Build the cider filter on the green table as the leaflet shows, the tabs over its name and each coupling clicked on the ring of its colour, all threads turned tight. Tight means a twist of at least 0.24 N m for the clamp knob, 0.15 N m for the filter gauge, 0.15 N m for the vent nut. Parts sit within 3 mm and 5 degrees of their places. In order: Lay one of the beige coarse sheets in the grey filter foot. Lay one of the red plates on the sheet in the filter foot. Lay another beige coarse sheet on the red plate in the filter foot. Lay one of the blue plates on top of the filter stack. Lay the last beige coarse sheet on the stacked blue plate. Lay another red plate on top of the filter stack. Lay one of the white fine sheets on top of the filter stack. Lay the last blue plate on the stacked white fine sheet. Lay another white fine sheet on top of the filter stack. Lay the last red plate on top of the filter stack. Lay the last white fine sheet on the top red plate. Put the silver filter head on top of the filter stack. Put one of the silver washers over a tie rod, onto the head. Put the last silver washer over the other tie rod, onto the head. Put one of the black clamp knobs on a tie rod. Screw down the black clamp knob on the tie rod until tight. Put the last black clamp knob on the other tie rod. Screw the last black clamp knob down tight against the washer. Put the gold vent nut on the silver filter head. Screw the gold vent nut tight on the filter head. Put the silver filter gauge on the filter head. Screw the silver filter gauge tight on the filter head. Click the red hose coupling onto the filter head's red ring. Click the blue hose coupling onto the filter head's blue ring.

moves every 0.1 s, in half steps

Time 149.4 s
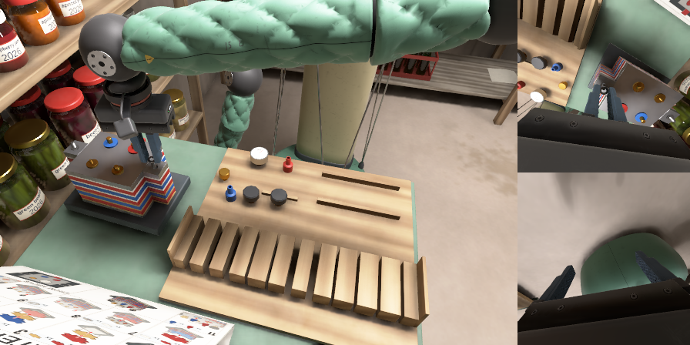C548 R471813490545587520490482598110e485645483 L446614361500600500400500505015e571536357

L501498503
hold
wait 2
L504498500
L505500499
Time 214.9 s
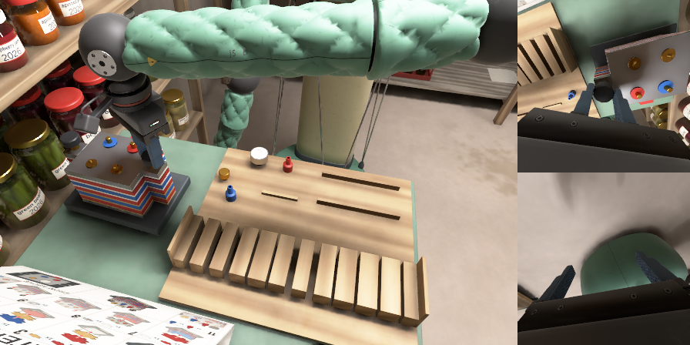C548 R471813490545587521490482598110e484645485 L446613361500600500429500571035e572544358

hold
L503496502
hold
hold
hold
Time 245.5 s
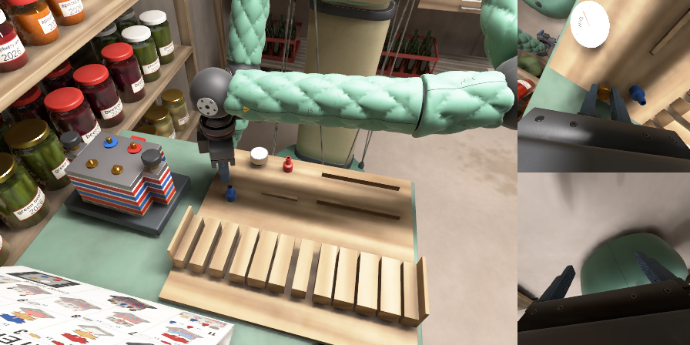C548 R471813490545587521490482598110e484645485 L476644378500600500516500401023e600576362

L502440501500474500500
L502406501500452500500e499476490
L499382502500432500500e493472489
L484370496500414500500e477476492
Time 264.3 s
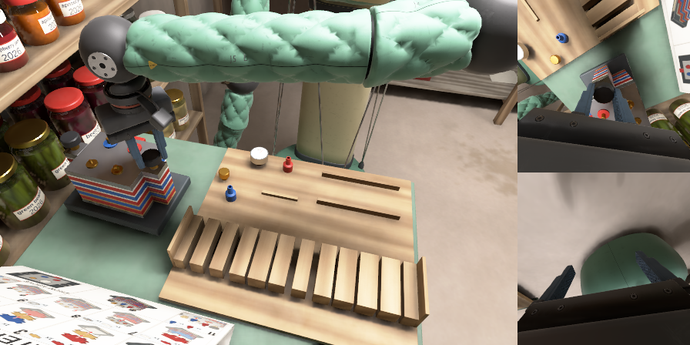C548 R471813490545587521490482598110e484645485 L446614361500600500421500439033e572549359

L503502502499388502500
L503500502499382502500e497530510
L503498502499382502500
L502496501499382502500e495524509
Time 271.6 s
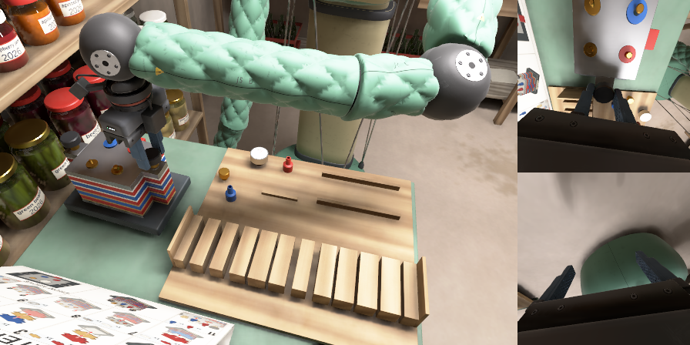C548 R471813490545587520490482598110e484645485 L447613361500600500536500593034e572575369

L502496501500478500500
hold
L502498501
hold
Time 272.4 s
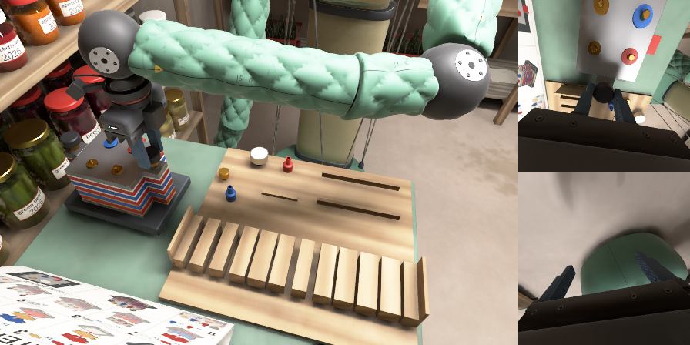C548 R471813490545587520490482598110e484645484 L447612361500600500532500595034e571575369

L502492501
hold
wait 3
L503496502
L505496503
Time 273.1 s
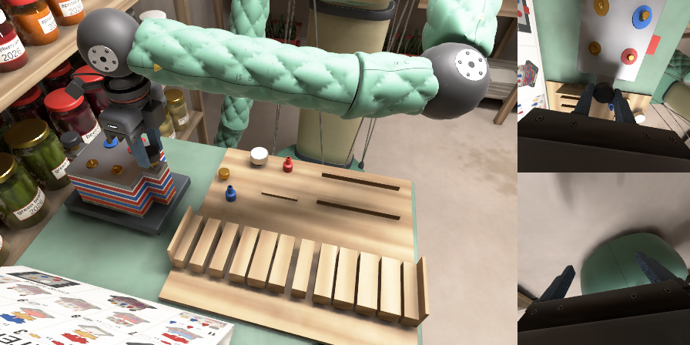C548 R471813490545587521490482598110e484645484 L446612361500600500532500595034e571575369

hold
hold
hold
L503478502
L503464502
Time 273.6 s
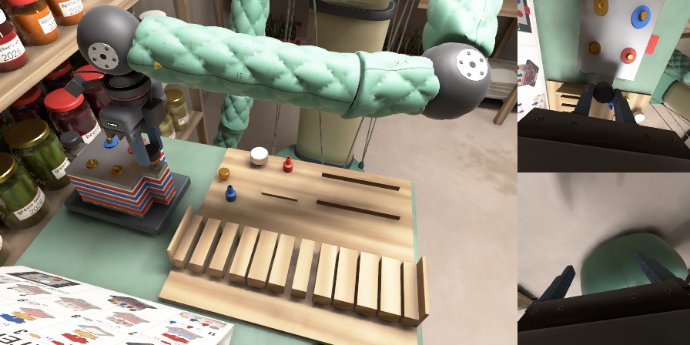C548 R471813490545587521490482598110e484645484 L447609361500600500532500595034e571575368

L502466501
hold
L502494501
hold
L502498501
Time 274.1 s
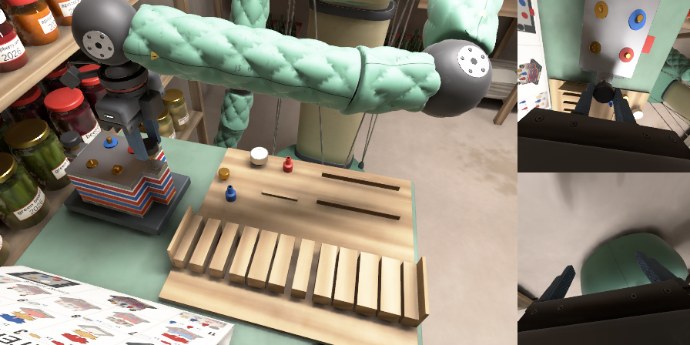C548 R471813490545587521490482598110e484645484 L447607361500600500532500595034e571574368

L491502504
L479508509
L472512512
L475516511
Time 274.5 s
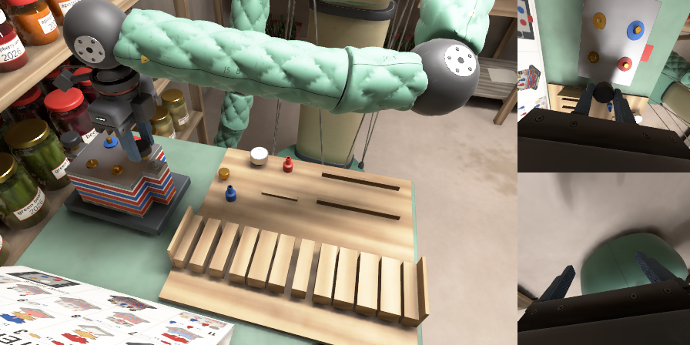C548 R471813490545587520490482598110e484645484 L442609362500600500532500595034e567574370

L486520508
L498522503e492504507
L503514502
hold
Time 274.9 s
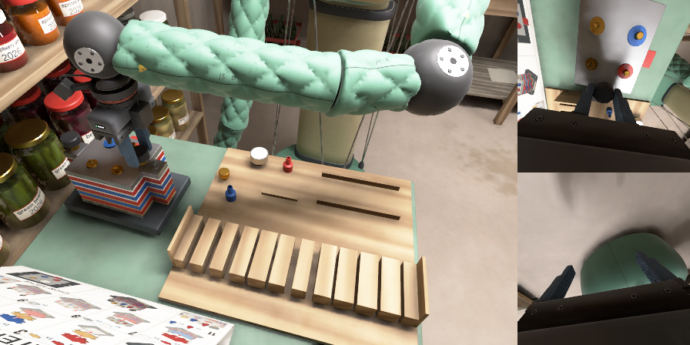C548 R471813490545587521490482598110e484645485 L441613363500600500532500595034e566575371

hold
L502496501
hold
hold
L504498500
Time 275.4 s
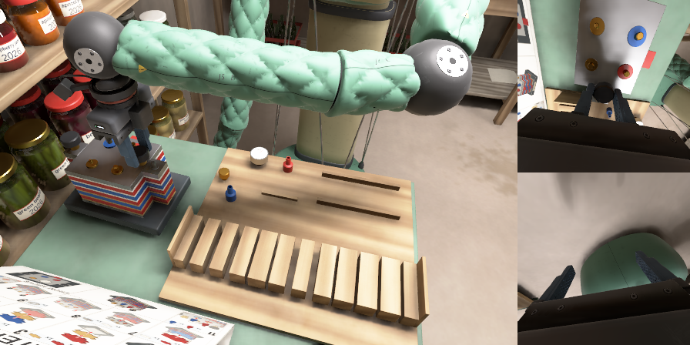C548 R471813490545587521490482598110e484645485 L440614363500600500532500595034e565575371

L504502500
L503506502
L502506501
L502506501
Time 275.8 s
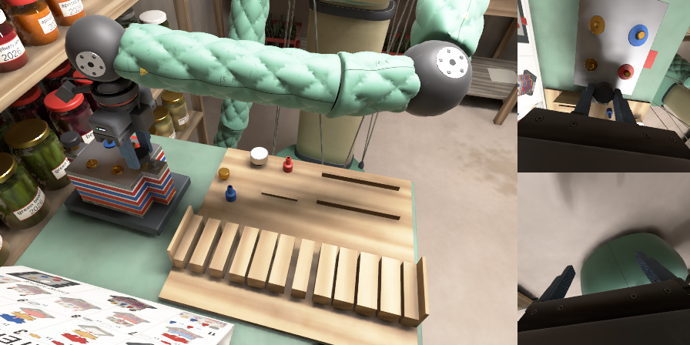C548 R471813490545587520490482598110e484645485 L441615362500600500532500595034e566576371

L502508501
L503510502
hold
hold
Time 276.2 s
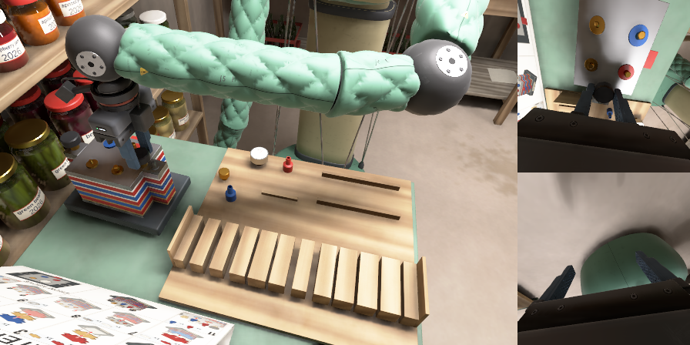C548 R471813490545587520490482598110e484645485 L441615362500600499532501595034e565576371

L502492501
L503478502
L512466500
L522468499
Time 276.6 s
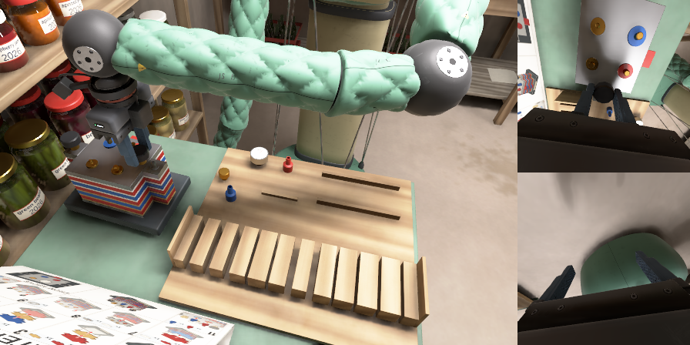C548 R471813490545587521490482598110e484645485 L441612362500600500532500595034e566575371

L531480495
L534492492500500500504
L525496493e513498494
Le502494497
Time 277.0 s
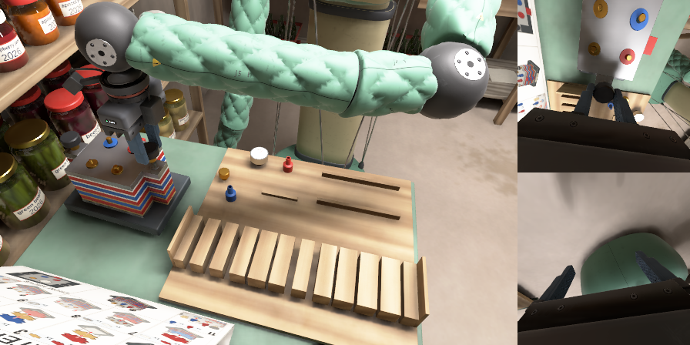C548 R471813490545587520490482598110e484645485 L447610361500600500532500595035e571575369

hold
hold
hold
hold
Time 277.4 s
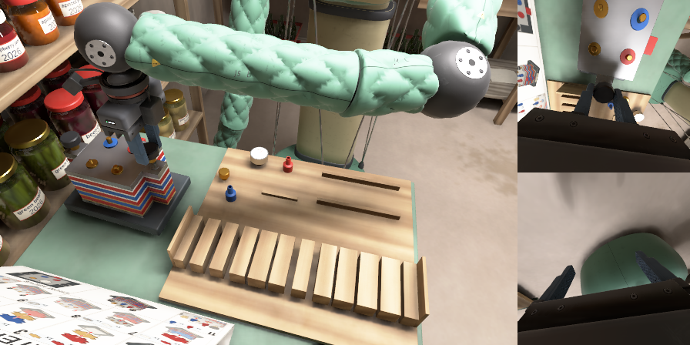C548 R471813490545587520490482598110e484645485 L446610361500600500532500595035e571574368

hold
hold
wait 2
L502500501
L503504499
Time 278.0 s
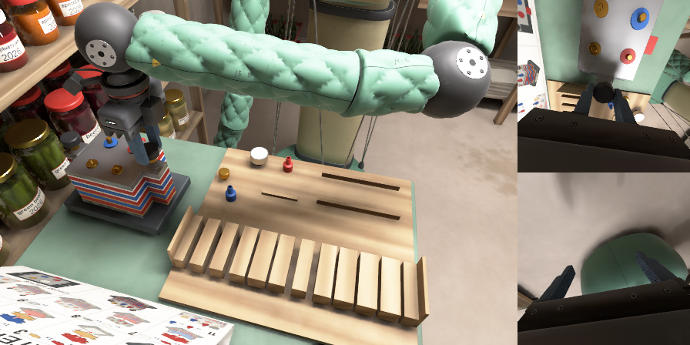C548 R471813490545587521490482598110e484645485 L446610361500600500532500595035e571574368

L503506499
L504506500
L503506502
L503508502
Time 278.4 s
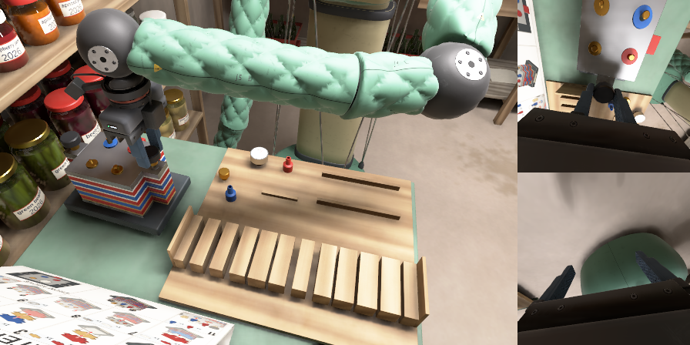C548 R471813490545587521490482598110e484645485 L446612360500600500532500595035e571575369

L502508501
L502506501
hold
hold
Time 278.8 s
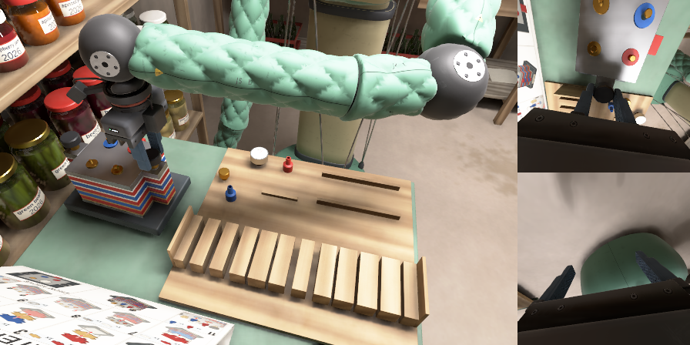C548 R471813490545587520490482598110e484645485 L446613360500600500532500595035e571576369

L502500501500538500500
L502502501500578500500e500474488
L503502502500604500500
L503502502500612500500
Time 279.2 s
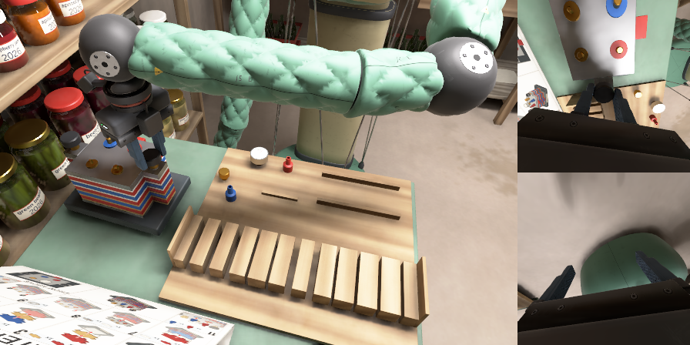C548 R471813490545587521490482598110e484645485 L446613360500600500569500572035e572572367

L503502502500618500500e500464484
L503502502500618500500
L503502502500616500500
L503502502500618500500e497468489
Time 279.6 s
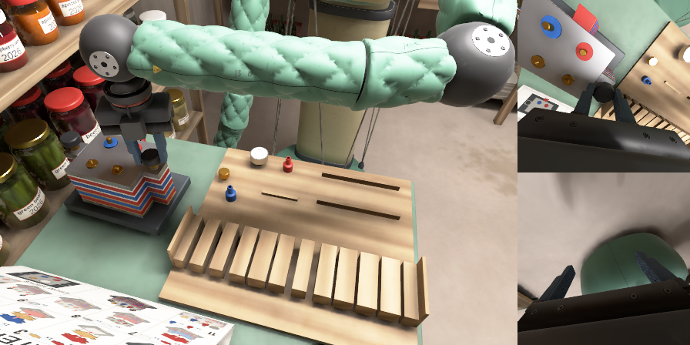C548 R471813490545587521490482598110e484645485 L446614360500600500600500499035e572565364

L503502502500620500500
L503502502500620500500
L503502502500620500500e493472492
L503502502500618500500
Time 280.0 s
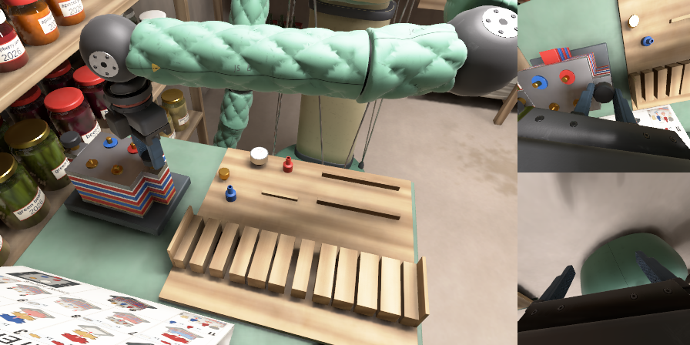C548 R471813490545587520490482598110e484645485 L446614360500600500566500425035e573558361

L503502502500618500500
L503502502500620500500e490480497
L503502502500620500500
L503502502500616500500e490478497
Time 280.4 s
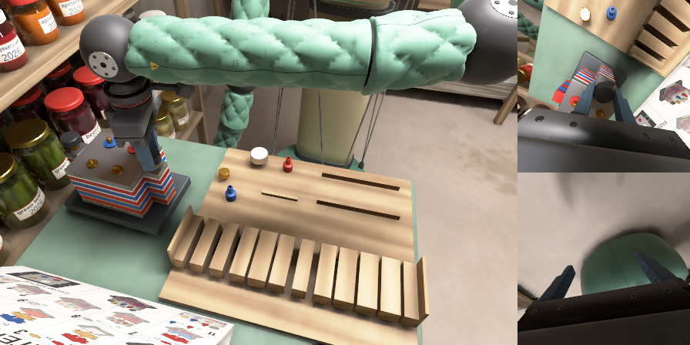C548 R471813490545587520490482598110e484645485 L446614360500600500490500400035e573553360

L503502502500618500500
L503502502500620500500
L503502502500620500500e489482499
L503502502500620500500
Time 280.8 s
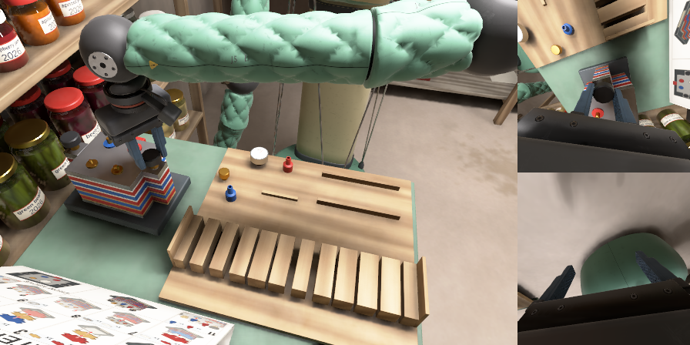C548 R471813490545587520490482598110e484645485 L446614360500600500420500440035e572548358

L503502502500618500500
L503502502500618500500e488486500
L503502502500618500500
L503502502500618500500
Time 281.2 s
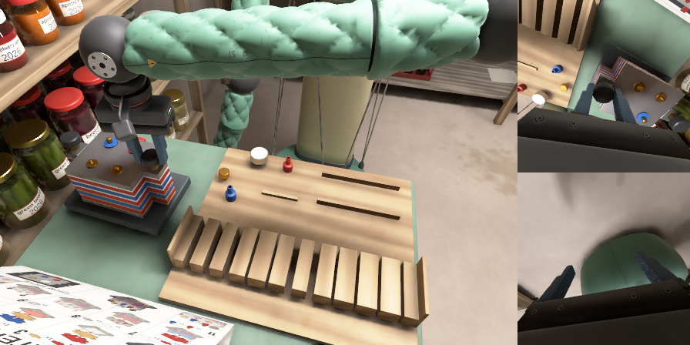C548 R471813490545587520490482598110e484645485 L446614360500600500402500518035e572544358

L503502502500618500500e490490501
L502502501500618500500
L502502501500610500500
L502502501500598500500e492496502
